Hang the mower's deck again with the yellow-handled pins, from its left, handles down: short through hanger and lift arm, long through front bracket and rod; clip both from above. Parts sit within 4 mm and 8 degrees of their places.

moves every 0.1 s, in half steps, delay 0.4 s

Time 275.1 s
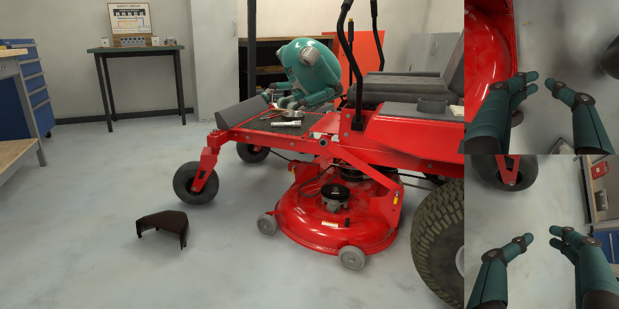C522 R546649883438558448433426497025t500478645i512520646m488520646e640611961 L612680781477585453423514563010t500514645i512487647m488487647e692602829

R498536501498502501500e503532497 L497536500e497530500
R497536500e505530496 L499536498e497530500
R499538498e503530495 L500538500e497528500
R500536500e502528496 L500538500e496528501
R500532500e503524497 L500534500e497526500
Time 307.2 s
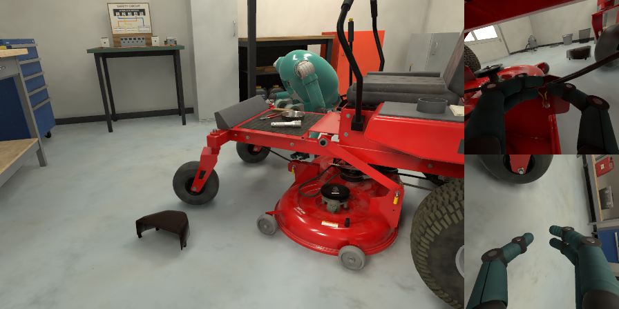C522 R546671883437558448433425498025t500478645i512520646m488520646e642631958 L597688688452501412415525547007t500516630i512494630m488488631e657643790

hold
hold
Lt500494498i500502499m500509495
Lt500491495i500504497m500511493
Li500504497
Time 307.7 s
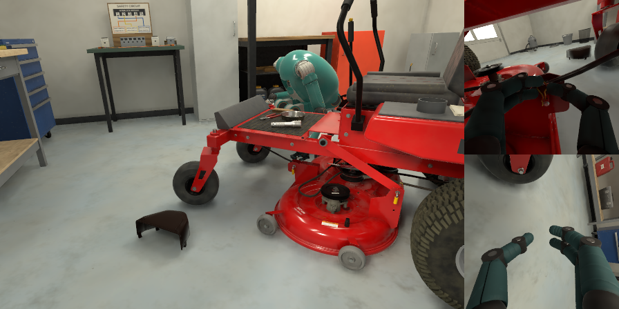C522 R546671883437558448433425498025t500478645i512520646m488520646e642631958 L597689688452501412415525547007t500516630i512494630m488488631e657643789

Lt500490495i500504498m500512493
hold
hold
hold
L500502500500504500500
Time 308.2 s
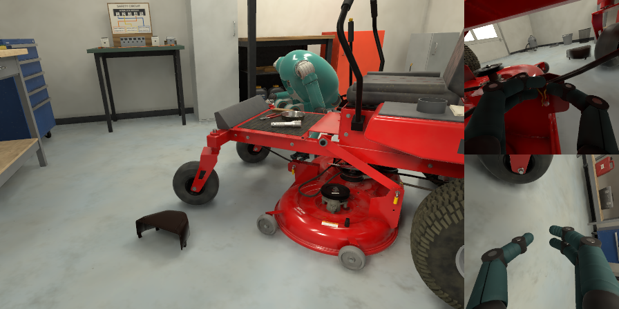C522 R546671883437558448433425498025t500478645i512520646m488520646e642631958 L597689688452501412415525547006t500515630i512498627m488488631e657643789

L502502499500508500500
L502504499500506500500
L500506500
L500508500
hold
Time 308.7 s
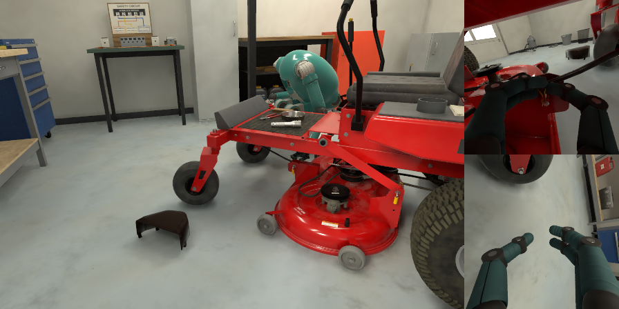C522 R546671883437558448433425498025t500478645i512520646m488520646e642631958 L597689688450501413416525548004t500515631i512500627m488488631e657643789

L500510500
hold
L501510502
hold
hold
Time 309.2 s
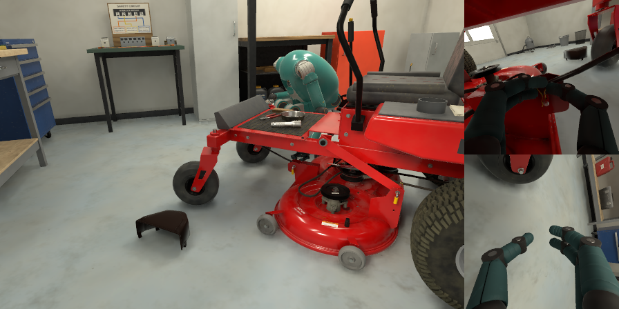C522 R546671883437558448434425498025t500478645i512520646m488520646e642631958 L597689687449500414417525550004t500515631i512500627m488488631e658642787

L500506500
L500500500
L500498503
L498494501
L500494500
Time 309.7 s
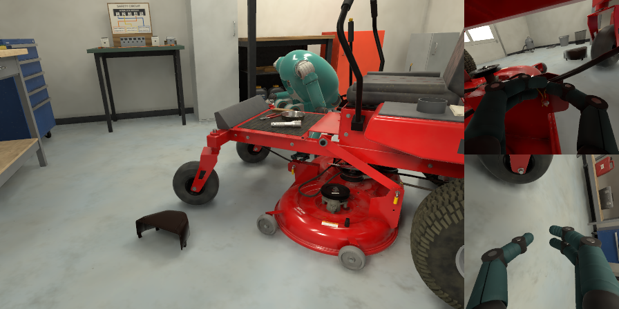C522 R546671883437558448434425498025t500478645i512520646m488520646e642631958 L597690688449500414417525550004t500515631i512500627m488488631e658642787

hold
Lt500489493i500501500m500514493
hold
hold
L500498500
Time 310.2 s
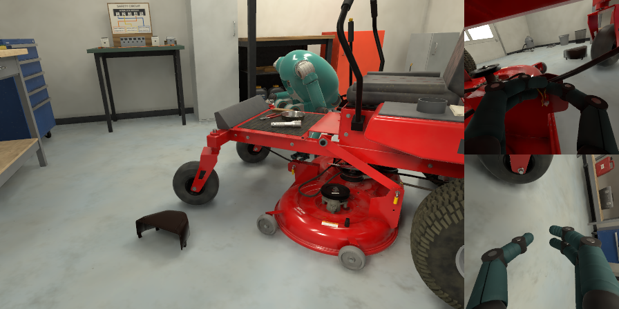C522 R546671882437558448433425498025t500478645i512520646m488520646e642631958 L597689688449501414417525550004t500515631i512500627m488488632e658642787

L500500500t500491495m500510495
Lt500497498m500504498
Lt500501500i500499500m500499500
Lt500503500i500497500m500498500
Lt500504500i500496500m500496500
Lt500506499i500489501m500493499
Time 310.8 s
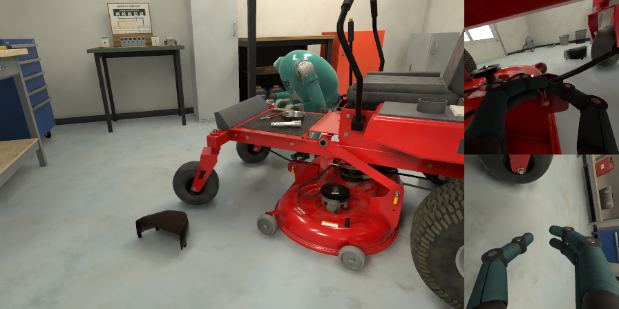C522 R546671883437558448433425498025t500478645i512520646m488520646e642631958 L597689688449501414417525550004t500515631i512500627m488488632e658642787

Lt500512500i500479503m500486499
Lt500509499i500480503m500490499
Li500485503
Lt500501499
hold
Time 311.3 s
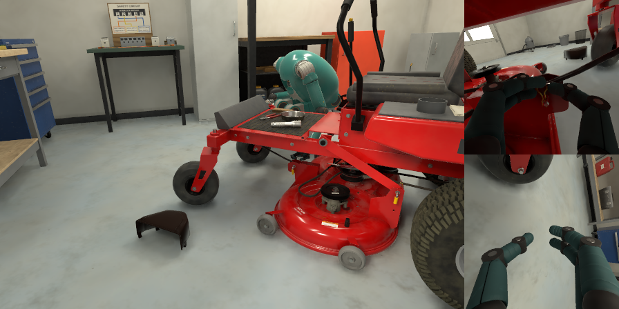C522 R546671883437558448433425498025t500478645i512520646m488520646e642631958 L597689688449501414417525550011t500519631i512496627m488484632e658642787

Li500498500
Li500499500
hold
hold
hold
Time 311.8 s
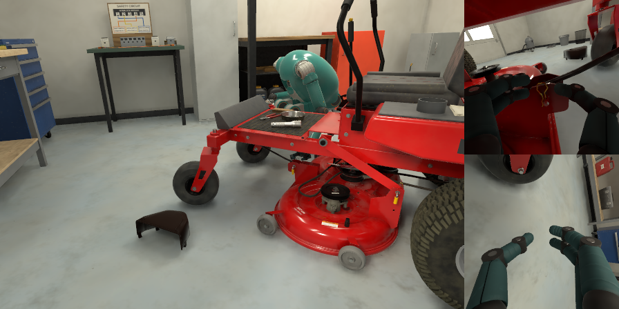C522 R546671883437558448433425498025t500478645i512520646m488520646e642631958 L597689688449501414417525550035t500527630i512476630m488475631e658642787

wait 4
L501500502
L502500506
L505500512
L511500519
L518500530
L525498541
L528496547
L519496531
hold
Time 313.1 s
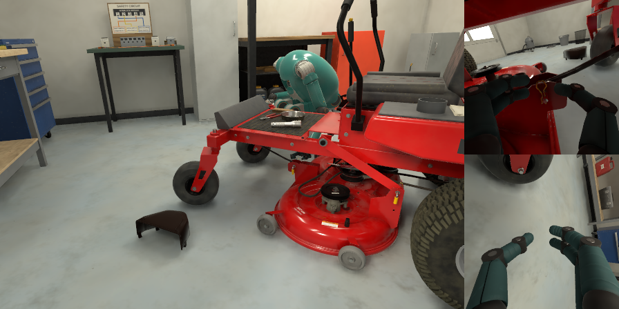C522 R546671883437558448433425498025t500478645i512520646m488520646e642631958 L599689690449501414417525550035t500527630i512475630m488475631e660642790

L498500501
hold
hold
hold
hold
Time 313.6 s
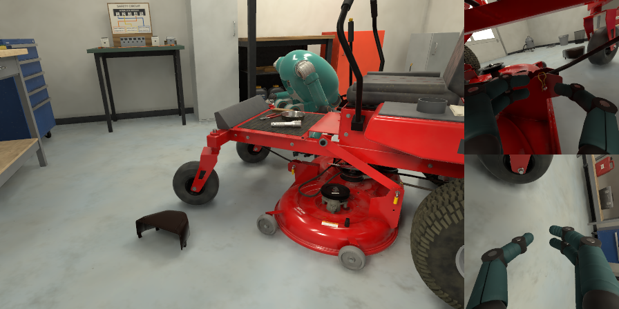C522 R546671883437558448433425498025t500478645i512520646m488520646e642631958 L604688699449501414417525550035t500527630i512475630m488475631e666641797

L520500535t500507501i500491502m500492502
L538498571502502499500t500510507i500483513m500484513
L541490586505504496500t500515513i500487512m500488512
L529482586508506493500t500512512i500493509
L518474588512508490500t500508508i500496505m500495504
L508470586514510488500
L514482586511508491500i500497502m500497502
